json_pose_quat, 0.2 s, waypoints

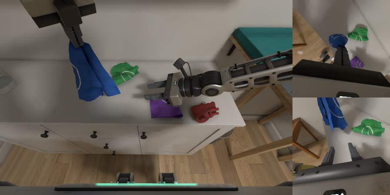R 399 -11 926, 21 87 -44, 97 -24 -2, 44. L 411 178 1121, 27 21 -94, 62 -78 0, 2. Base. Head 0 54. Camera 113 0 1286, 58 0 -81, 0 -100 0
{"right": {"position": [0.399, -0.011, 0.926], "rotation": [0.330, -0.673, -0.519, -0.412], "gripper": 0.044}, "left": {"position": [0.411, 0.178, 1.121], "rotation": [0.055, -0.930, -0.324, -0.164], "gripper": 0.002}, "base": [0.000, 0.000, 0.000], "head": [0.000, 0.948]}

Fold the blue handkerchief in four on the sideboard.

{"right": {"position": [0.400, -0.002, 0.923], "rotation": [0.350, -0.644, -0.526, -0.432]}, "left": {"position": [0.411, 0.178, 1.119], "rotation": [0.063, -0.915, -0.364, -0.161], "gripper": 0.000}}
